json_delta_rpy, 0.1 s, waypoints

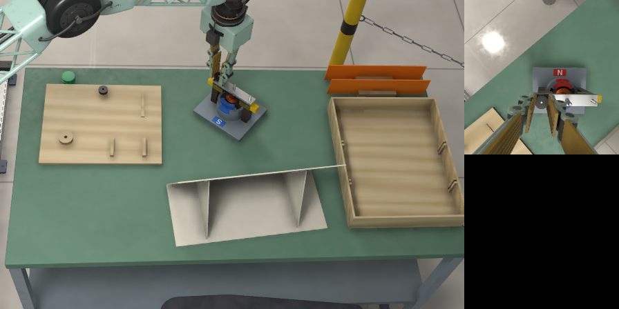R 1067 48 142, 0 0 -100, 26 -97 0, 25. Base. Camera 250 -1007 1740, 37 42 -83, 84 -53 10

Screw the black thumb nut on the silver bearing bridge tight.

{"arm": {"position": {"x": -0.5, "y": -0.1, "z": 0.9}, "rotation": {"roll": 0.0, "pitch": 0.0, "yaw": -0.1}, "grip": 0.09}, "base": {"forward": -0.1, "left": 0.0, "turn_left": 0.0}}
